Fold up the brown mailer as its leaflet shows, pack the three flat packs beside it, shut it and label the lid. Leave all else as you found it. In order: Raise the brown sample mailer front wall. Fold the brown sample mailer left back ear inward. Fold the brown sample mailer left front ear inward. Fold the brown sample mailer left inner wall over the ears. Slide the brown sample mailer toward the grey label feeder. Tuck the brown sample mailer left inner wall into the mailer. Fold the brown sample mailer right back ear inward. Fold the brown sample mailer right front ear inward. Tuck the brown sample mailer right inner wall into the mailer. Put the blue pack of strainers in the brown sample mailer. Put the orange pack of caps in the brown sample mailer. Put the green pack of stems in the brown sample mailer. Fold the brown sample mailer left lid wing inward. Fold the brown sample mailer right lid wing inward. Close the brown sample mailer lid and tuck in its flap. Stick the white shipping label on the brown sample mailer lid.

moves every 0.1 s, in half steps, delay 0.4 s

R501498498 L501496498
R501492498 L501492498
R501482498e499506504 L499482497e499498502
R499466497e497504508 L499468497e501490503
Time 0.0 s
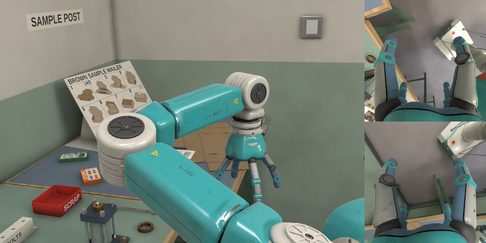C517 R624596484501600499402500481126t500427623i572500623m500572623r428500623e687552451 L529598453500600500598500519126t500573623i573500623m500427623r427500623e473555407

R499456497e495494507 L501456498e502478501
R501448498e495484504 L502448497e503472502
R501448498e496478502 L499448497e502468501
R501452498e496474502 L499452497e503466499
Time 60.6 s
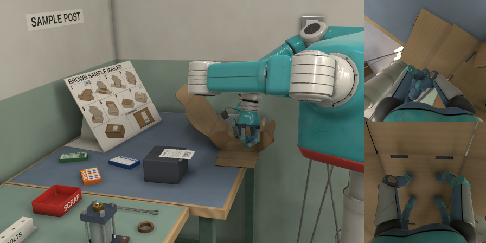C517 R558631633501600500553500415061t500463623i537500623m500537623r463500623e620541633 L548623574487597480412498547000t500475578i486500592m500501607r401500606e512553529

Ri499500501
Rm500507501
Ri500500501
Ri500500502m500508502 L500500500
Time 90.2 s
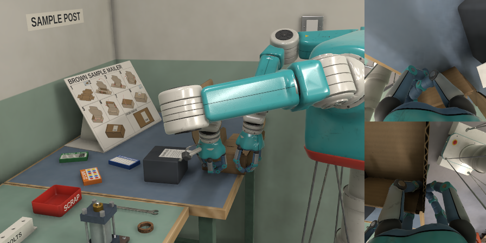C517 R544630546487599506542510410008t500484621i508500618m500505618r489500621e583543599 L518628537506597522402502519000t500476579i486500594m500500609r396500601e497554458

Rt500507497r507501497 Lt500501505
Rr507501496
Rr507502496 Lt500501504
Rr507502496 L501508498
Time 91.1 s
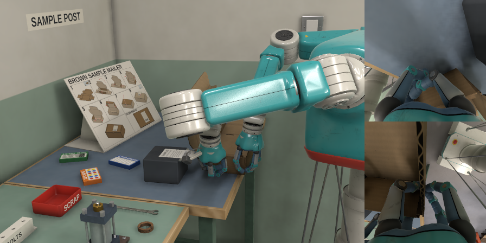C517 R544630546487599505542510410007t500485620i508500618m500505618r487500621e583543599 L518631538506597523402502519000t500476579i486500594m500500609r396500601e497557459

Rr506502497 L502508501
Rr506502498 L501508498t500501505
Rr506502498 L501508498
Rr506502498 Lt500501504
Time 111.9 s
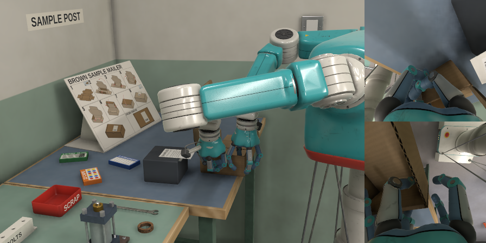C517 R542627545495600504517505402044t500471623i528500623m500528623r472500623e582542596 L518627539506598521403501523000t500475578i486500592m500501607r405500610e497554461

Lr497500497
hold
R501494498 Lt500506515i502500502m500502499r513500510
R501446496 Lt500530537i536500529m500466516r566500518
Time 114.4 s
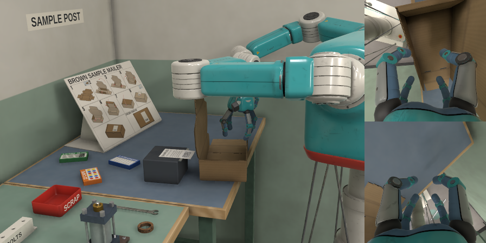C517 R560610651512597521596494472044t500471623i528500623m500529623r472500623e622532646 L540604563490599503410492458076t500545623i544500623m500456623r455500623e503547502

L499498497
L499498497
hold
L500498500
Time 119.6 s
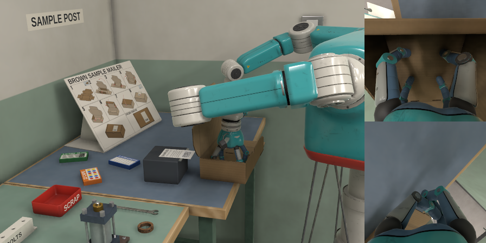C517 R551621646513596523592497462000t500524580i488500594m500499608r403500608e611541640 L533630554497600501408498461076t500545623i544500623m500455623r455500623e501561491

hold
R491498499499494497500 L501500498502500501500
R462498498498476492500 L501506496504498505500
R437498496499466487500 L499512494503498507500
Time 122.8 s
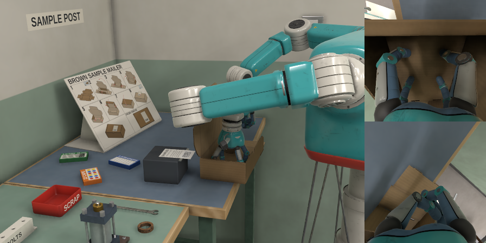C517 R556621620514596526590499456000t500525580i488500594m500499608r401500606e605538635 L533630553497600502408498461076t500545623i544500623m500455624r455500623e501562490

R596504481505512511500e556486524
R585506464503512509500e539494517
R551506450503508507500 Lm500499501
R504500442
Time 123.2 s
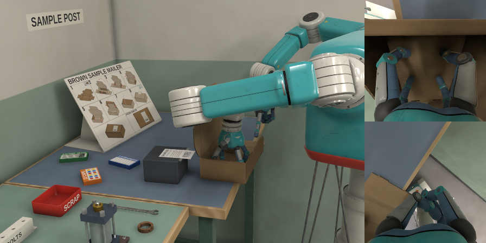C517 R577620628510595529589505455000t500525580i488500594m500499608r401500606e621533646 L533630553496600502408497461076t500545623i544500623m500455623r455500623e501562490

R476500440500504500500
R465498452500506500500
R452498484500500500500
R429496522499486497500
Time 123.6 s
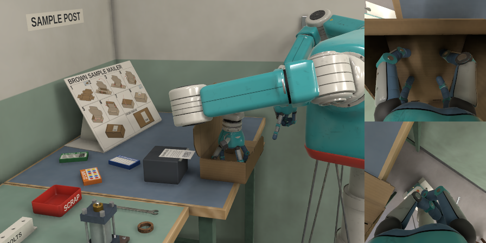C517 R591621621505595531585512449000t500525580i488500594m500499608r401500606e629531650 L533630554496600502408497461076t500545623i544500623m500455623r455500623e501561490

R407494533499474494500
R395494515497468493500
R397498488496464492500e442506458 Li504500502
R409502459490460493500
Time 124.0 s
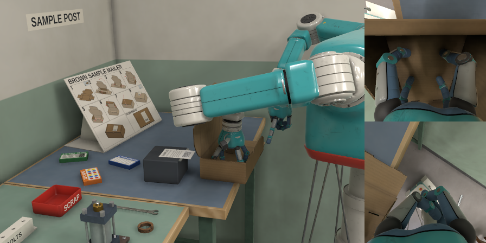C517 R582621612505595531585512449000t500525580i488500594m500499608r401500606e619534645 L533630553496600502408497461076t500545623i544500623m500455623r455500623e501561490

R434506445487462494500
R460506441488464497500 Lm500499500
R484508445491468499500
R502506455493474500500
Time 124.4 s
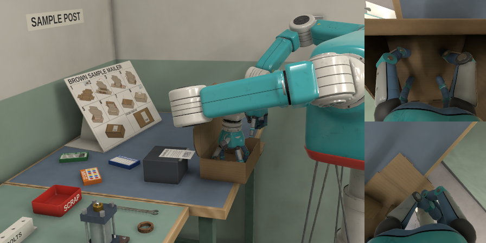C517 R561621613503595530596505471000t500525580i488500594m500499608r402500607e610535639 L533630553496600502408497461076t500545623i545500623m500455623r455500623e501561490

R509504470494482501500 Li504500502m500499501
R505500486497492501500
R498496513503508499500
R495492543507526500500
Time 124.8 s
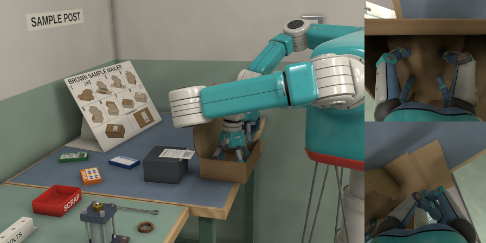C517 R553623601499598522600501497000t500525580i488500594m500499608r402500607e603538633 L533630553496600501408497461076t500545623i545500623m500455623r455500623e501562490

R511488566512538501500
R540488573512544503500
R545490558511536505500
R524494529 Li505500502
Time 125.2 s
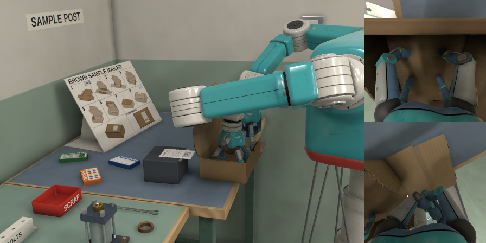C517 R554623601499598522600502497000t500525579i488500594m500499608r402500607e603538633 L533630553496600501408497461076t500545623i545500623m500455623r455500623e501562491

hold
Lm500499502
hold
hold
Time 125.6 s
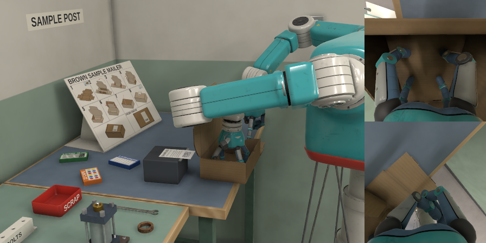C517 R560621613503596529596505471000t500525580i488500594m500499608r401500606e609536638 L533630553496600501408497461076t500545623i545500623m500455623r455500623e501562491

hold
R497500501
hold
hold
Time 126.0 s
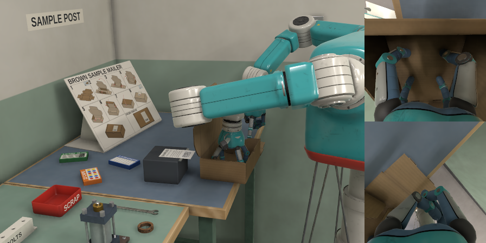C517 R561621614503596529595506470000t500525580i488500594m500499608r401500606e609535639 L533630553496600502408497461076t500545623i545500623m500455623r455500623e501562490

hold
R550496508496524499500 L497526493
R601494516493546500500e564484544
R620500526493550500500e581486551 L499524494
R614508535497544498500e585492546
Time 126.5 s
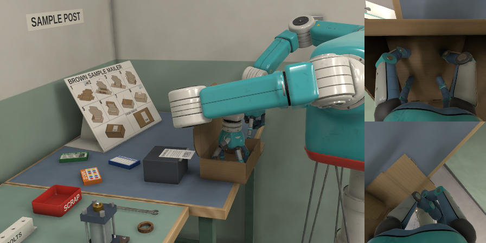C517 R561621614503596529595506470000t500525580i488500594m500499608r401500606e609535639 L533630553496600502408497461076t500545623i545500623m500455623r455500623e501562490

R603520551503534495500 Li506500502m500498501
R586534559507524493500
R547556544506514495500
R505570525502506497500
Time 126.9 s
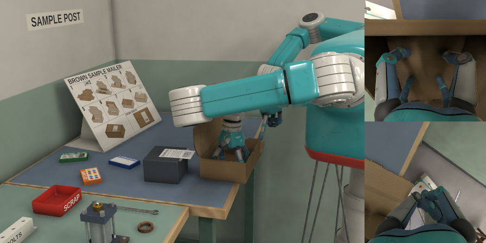C517 R581621618511597523582504443000t500525580i488500594m500499608r401500606e621533646 L533630553496600502408497461076t500545623i544500623m500455623r455500623e501561490

R464548521
R441510525
R455460516e481474492 Le503514499
R481422499
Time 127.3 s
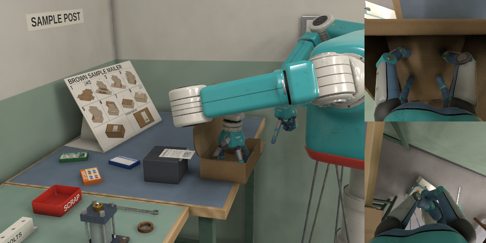C517 R597631628518595525572504431000t500525579i488500594m500499608r401500606e634536652 L533630553496600502408497461076t500545623i545500623m500455623r455500623e501561490

R488398475496500502500
R482392452489502505500
R478408426485508507500
R476430404484518509500 Li506500502
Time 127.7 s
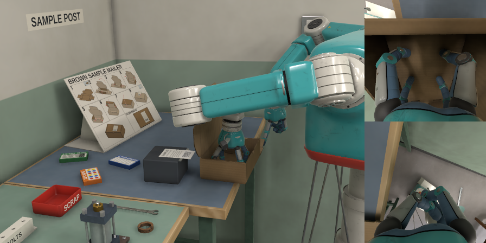C517 R588629632519595525572504431000t500525579i488500594m500499608r402500607e629539651 L533630554496600502408497461076t500545623i545500623m500456623r455500623e501561490

R475454377488534511500e452480474
R475474357489548512500e428488460
R477506353490558510500
R482534364488564511500 Lm500497501
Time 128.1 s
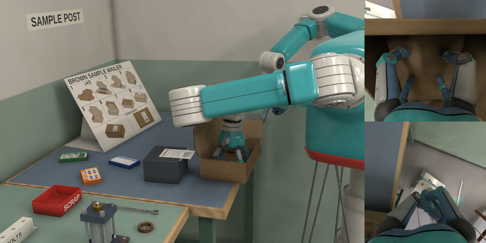C517 R584609620516597517569501427000t500525579i488500594m500499608r402500607e630527650 L533630554496600502408497461076t500545623i545500623m500456623r455500623e501561490

R485554388486562510500
R486562415485552507500
R489564449491532503500
R493556478
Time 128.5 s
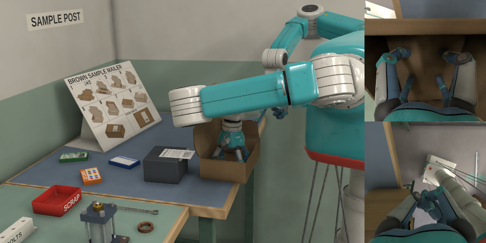C517 R579607590510599505537501407000t500525580i488500593m500499608r403500607e617525642 L533630553496600502408497461076t500545623i545500623m500455623r455500623e501561490

R498532496
R500512500
hold
Li507500501
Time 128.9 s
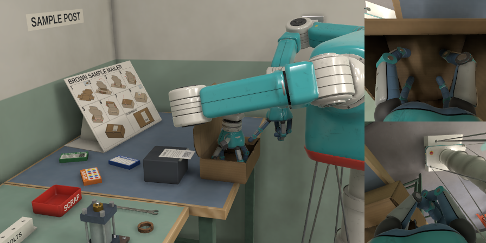C517 R576620574505600495507494400000t500525579i488500594m500499608r401500605e606537636 L533630553496600502408497461076t500545623i545500623m500455623r455500623e501561490

L499516494t500496500i499500501m500503500r504500500
L499470497501498503500t500488500i489500500m500512500r512500500
L500418500499498497500t500488500i488500500r512500500
L505384513499500494500t500489500i488500499m500512500r512500500
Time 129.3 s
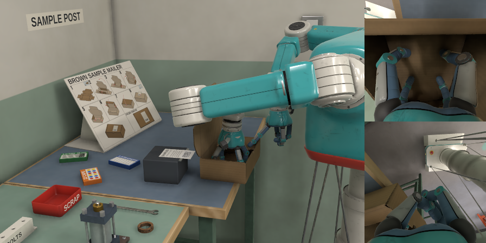C517 R576623573505600495507494400000t500525579i488500594m500499608r400500605e605540635 L533630554496600502408497461076t500545623i545500623m500455623r455500623e501561490

L514390529498500496500t500496500i494500499m500507499r507500499
L527432567t500485496i479500493m500522493r522500493
L538474601502500501500t500497499i495500499m500506499r505500499
L543496617t500487496i482500494m500518494r518500494
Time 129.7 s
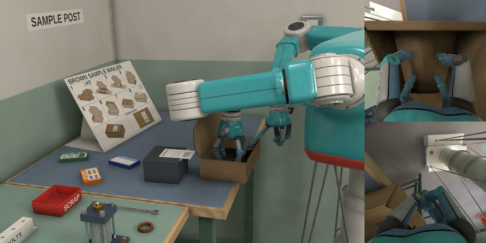C517 R576623574505600495508494400000t500525579i488500594m500499608r400500605e605540635 L533619554498600501408499460056t500534623i536500623m500465623r465500623e500557490

L540502612499500504500t500506502i507500503m500492503r491500503
R501498498 L532522587492500509500
L524542557484500509500
L512548528484500509500
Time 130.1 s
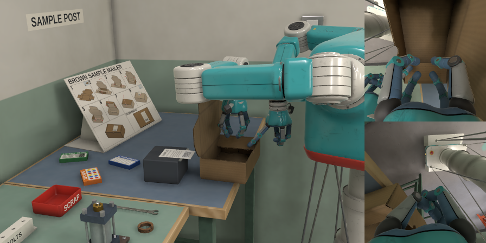C517 R576623574505600495508494400000t500525580i487500593m500499608r400500605e605540635 L538608567499600500408499460032t500524621i523500620m500479620r479500620e504550503

R506494502500498500500 L504542508490500510500
R541472518504492501500 L500524500495500507500
R571452541505480503500e553448539 L501512498m500499500
R556464567500462510500e579454554 L501514498506500499500
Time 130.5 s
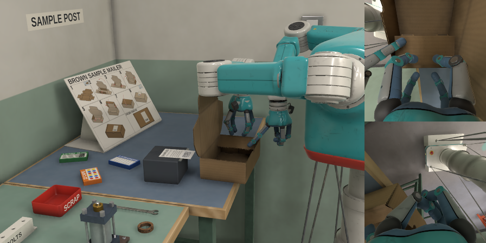C517 R576623574505600495508494400000t500525580i487500593m500499608r400500605e605540635 L545614587494599492409491460044t500529623i528500623m500472623r472500623e519552524

R524486585497448515500e592476556 L501522496509500497500
R501502590497442515500e591488551 L499526494509500497500i501500502
R494506593494440515500i495500488e591494541 L499526494509500497500
R493506592494438515500e588496534 L497526493509500497500
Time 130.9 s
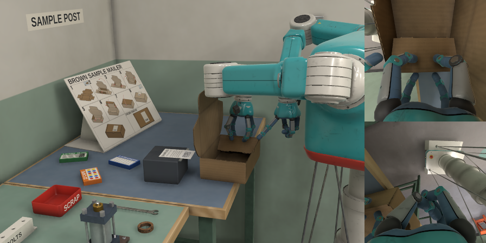C517 R585617580503600497519497402000t500525579i487500594m500499608r401500606e611534639 L545618588490599489409486461046t500530623i529500622m500471623r470500623e524554528

R494506583494442515500e576500523 L498526492509500497500
R497502551498462511500 L498522492509500497500
R500500517 L496518492509500497500i498500500m500502500r501500500
L497510493
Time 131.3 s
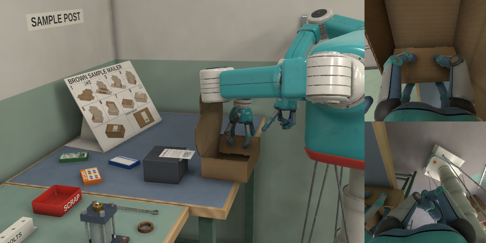C517 R586617600494599492558497419000t500525579i488500594m500499608r401500606e631530650 L545623587492600495408491461047t500530623i531500624m500470623r470500623e521557525

R499498497 Li497500499m500503500
Lr502500500
hold
Li497500499
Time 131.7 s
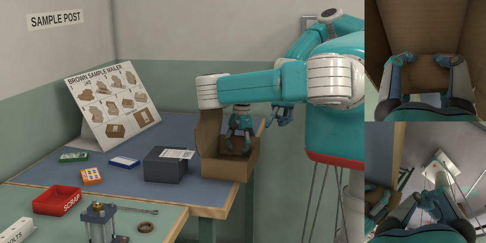C517 R585618609491599488575499434000t500525579i488500594m500499608r401500606e642530653 L544628586495600501408496461048t500530623i531500624m500469623r469500623e518560521

Lm500503499r502500500
R502496497 Lt500499500
Lm500504499
Lr502500500
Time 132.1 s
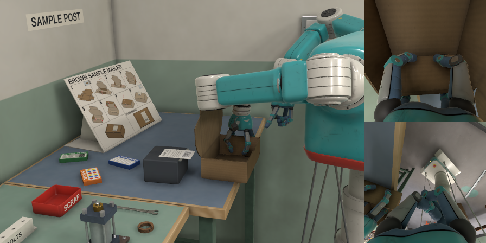C517 R585618609491599488575499434000t500525579i488500593m500499608r401500606e641530653 L545628586495600502408496461048t500530623i531500624m500469623r470500623e518561521

R503498499 Li497500499
hold
Lr502500499
R492500494500498500500 L500498500t500488496i482500493m500518494r519500493
R476502489497496501500 L501500503t500476489i466500482m500534482r535500481
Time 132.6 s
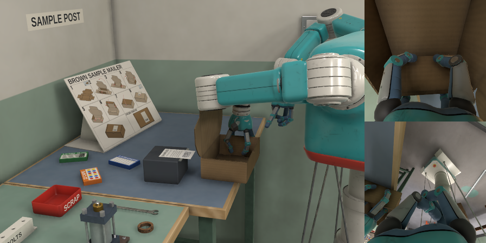C517 R585618609491599488575499434000t500525579i488500593m500499608r401500606e641530653 L544628586495600501408496460047t500530623i530500623m500470623r470500624e518561520

R464504485497494501500 L502500504t500469481i458500470m500542470r542500470
R461506486499494502500i495500488 L503498502t500474484i461500472m500538473r536500474
R462506484499494502500 L503496502t500480488i468500477m500531478r530500478
R462504484498494503500 L503496502t500487494i477500486m500522487r522500486
R472502488 L504496505t500490496i481500490m500518490r518500490
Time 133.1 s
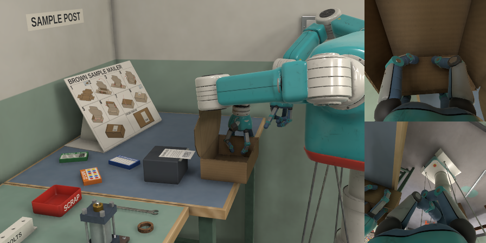C517 R583618608491599487576499435000t500525579i487500593m500499608r401500606e639531653 L544628586495600501408496460034t500524621i525500622m500476622r477500621e518561521

R487500494499498502500
L503496502i480500488
hold
R501498498500500500500
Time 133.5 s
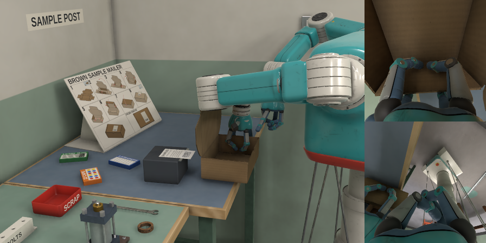C517 R574620604490598485579499439000t500525579i487500593m500499608r401500606e631534651 L545628587495600502408496460013t500513617i514500617m500487617r488500617e519561521

hold
hold
hold
hold
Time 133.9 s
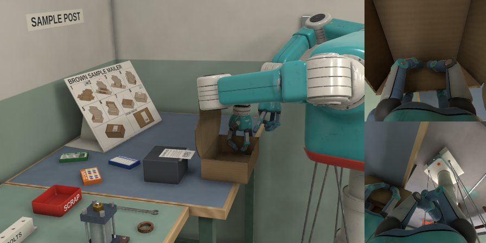C517 R572621604490598485580499439000t500525579i487500593m500499608r401500606e630534650 L545628588495600502408496460013t500514618i513500619m500487618r488500618e519561522

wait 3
R499496512500496500500i497500495m500495496r498500498 L506500509t500493496i485500492m500513492r513500492
R499496523500492500500t500498504 L510502521t500496498i489500495m500509495r510500495
R505498532 L515500532t500498499i492500496m500506497r507500496
R514498536500500500500i497500495m500495496r498500498 L518498537500502500500
R521498541500504500500t500499505 L521498544500504500500
R523498540500508500500e536488510 L521500551501508498500t500496498i491500495m500507496
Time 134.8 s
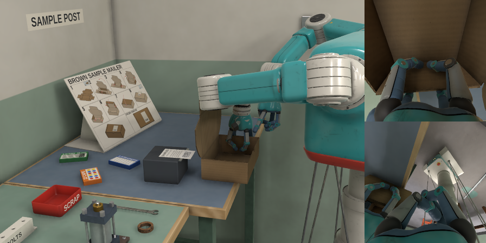C517 R572621605490598484580498440000t500525579i488500594m500499608r401500606e630534651 L545629589495600502408496460013t500514618i513500619m500487618r488500618e520561522

R521498534500514500500t500499503 L516500547501514498500t500501501i498500499m500501500r501500500
R514496522500518500500t500499503 L507498539502518501500
R505500506500524500500t500499504 L495498528502524501500t500499500i496500498m500502499r502500499
R496502492497528501500t500499505 L485500521500528500500t500497498i495500497m500503498r504500497
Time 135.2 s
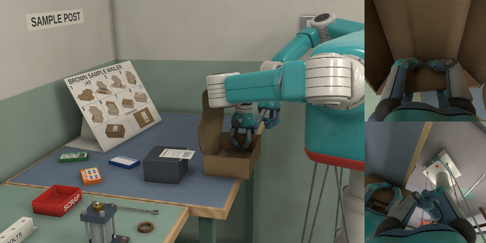C517 R574621612491598484581498441000t500524579i488500595m500500609r399500603e636534653 L548629597495600501408496462014t500515619i514500619m500487618r488500618e527561529

R487504484495526504500 L478500514500528500500i494500497m500504498
R482504480494524505500t500499504 L477500509502526501500t500499499i496500498m500502499r502500499
R480506476494522505500t500499503 L477498506502522501500t500498499i495501498m500504498r503501499
R477506477492520504500t500499504 L477498501500520500500
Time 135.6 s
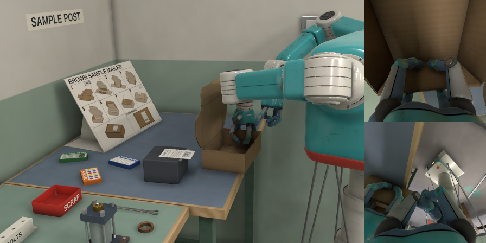C517 R577621618488598485572498431000t500524579i487500595m500500609r398500603e640533654 L550629605496600503403496474016t500516620i514500619m500487619r488500619e536561535

R479506481494516505500t500499505 L480498501500516500500
R482506483494512505500 L486498500500512500500t500501501i500501500m500499501r499501501
Rt500499504 L491498499500508500500i500501500r499501501
R498498496t500499503 Lr499501501
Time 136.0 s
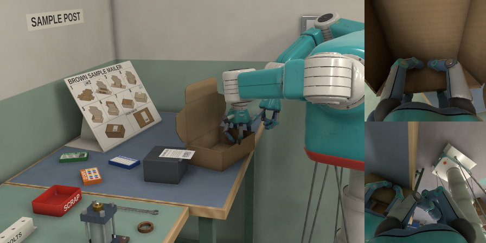C517 R573622613482597484558497419000t500524579i487500595m500500609r398500603e638535653 L545629608496600503400496493015t500515619i514500619m500487618r488500618e538560536

Rt500499504 Lt500499499i498501499m500501499r501501499
Lt500498499i497501499m500503499r502501499
Rt500499505 Lt500497498i496501498m500504498r504501498
Rt500499503 Li496501499r504501499
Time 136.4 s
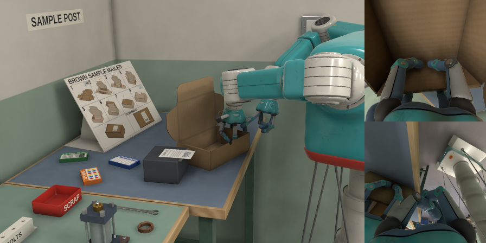C517 R570624610478596482550495414000t500524580i487500595m500500609r398500603e636538653 L542629608497600504400497503017t500516620i514500619m500486619r487500619e537560536

R498502499500498500500 Lt500495498i494501498m500506498r506501498
R496512499499494502500t500499504 Lt500498500i498501500m500502500r502501500
R494520498498494503500t500499505 Li498501500r502501500
R494528498495496507500 Lt500497499i497501499m499503499r503501499
R495530497494498505500t500499503 Lt500496498i495501498m499505498r505501498
